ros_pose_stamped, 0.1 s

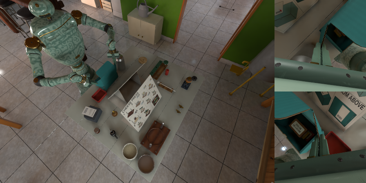R 567 -133 171, 34 53 -78, 85 -52 2, 2. L 557 154 175, 17 -21 -96, -82 -57 -2, 2. Base. Camera 1301 -422 1156, -32 38 -87, 81 58 -4
right_pose: {position: {x: 0.5671, y: -0.1328, z: 0.1714}, orientation: {x: -0.822, y: -0.462, z: -0.295, w: 0.155}}
right_gripper: {position: 0.0018}
left_pose: {position: {x: 0.5570, y: 0.1543, z: 0.1750}, orientation: {x: 0.878, y: -0.459, z: 0.124, w: 0.053}}
left_gripper: {position: 0.0018}
base: {forward: 0.0000, left: 0.0000, turn_left: 0.000}

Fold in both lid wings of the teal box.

right_pose: {position: {x: 0.5599, y: -0.1278, z: 0.1709}, orientation: {x: -0.859, y: -0.391, z: -0.302, w: 0.135}}
right_gripper: {position: 0.0004}
left_pose: {position: {x: 0.5507, y: 0.1489, z: 0.1752}, orientation: {x: 0.906, y: -0.390, z: 0.155, w: 0.057}}
left_gripper: {position: 0.0003}
base: {forward: 0.0000, left: -0.0001, turn_left: 0.000}
